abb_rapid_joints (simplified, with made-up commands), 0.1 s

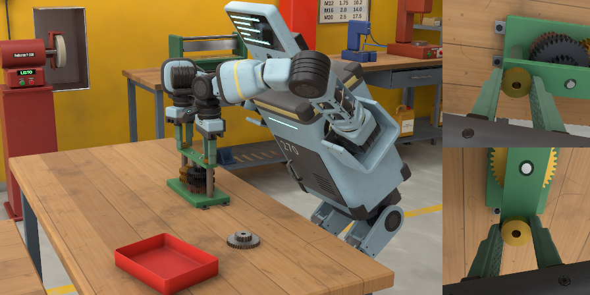R joints 140 27 -87 101 -73 97 -37, 478 -92 137, 0 0 -100, 93 36 0, 31. L joints 164 22 -118 100 -53 76 57, 478 93 137, -1 0 -100, -11 -99 0, 31. Torso joints 330. Base. Camera 1207 1626 643, -43 -86 -27, -89 45 0
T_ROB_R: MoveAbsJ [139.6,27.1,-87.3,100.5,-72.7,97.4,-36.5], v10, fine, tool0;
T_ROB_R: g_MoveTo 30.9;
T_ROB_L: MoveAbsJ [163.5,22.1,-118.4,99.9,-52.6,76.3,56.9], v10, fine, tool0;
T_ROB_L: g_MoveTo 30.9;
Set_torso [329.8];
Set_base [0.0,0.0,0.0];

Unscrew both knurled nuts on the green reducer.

T_ROB_R: MoveAbsJ [137.5,26.9,-84.7,99.9,-74.3,99.4,-62.4], v150, fine, tool0;
T_ROB_R: g_MoveTo 0.0;
T_ROB_L: MoveAbsJ [163.7,21.6,-118.8,99.3,-52.5,76.2,82.2], v30, fine, tool0;
T_ROB_L: g_MoveTo 1.5;
Set_base [0.1,0.0,0.0];
